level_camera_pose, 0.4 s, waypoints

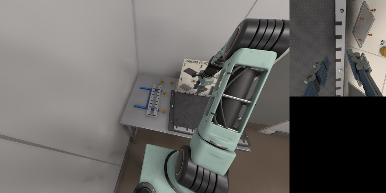R 427 590 532, 8 98 17, -5 -16 99, 42. Base. Head 12 52. Camera 715, 0 79 62, 100 0 0
R607647383508598517495484599042 B500500500 E500500

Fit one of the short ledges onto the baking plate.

R581644380518583553457458580042 E497497
